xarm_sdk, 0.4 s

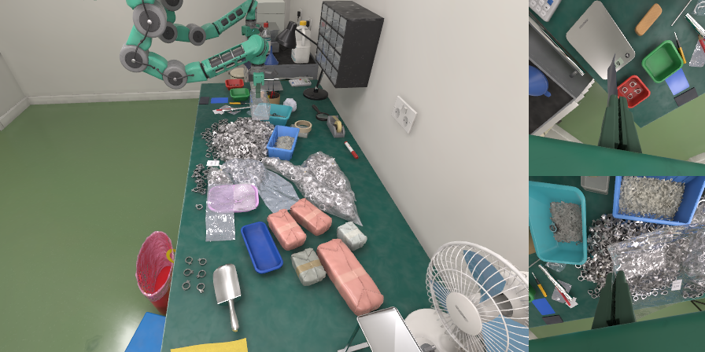R 413 -179 216, 0 0 -100, 1 -100 0, 1. L 425 441 264, 0 0 -100, -80 -59 0, 1. Base. Camera 297 -1489 840, 9 75 -65, 99 -11 1
right.set_servo_cartesian([413.0, -179.2, 216.1, -179.9, -0.2, 0.6])
right.set_gripper_position(12)
left.set_servo_cartesian([424.8, 440.9, 263.6, 179.9, 0.0, -53.6])
left.set_gripper_position(8)
base.move(0.0, 0.0, 0.0)

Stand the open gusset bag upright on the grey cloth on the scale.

right.set_servo_cartesian([413.1, -180.5, 216.3, -179.9, -0.2, 0.6])
right.set_gripper_position(0)
left.set_servo_cartesian([424.8, 439.6, 263.2, 179.9, 0.0, -53.6])
left.set_gripper_position(2)
base.move(0.0, 8.8, 0.0)
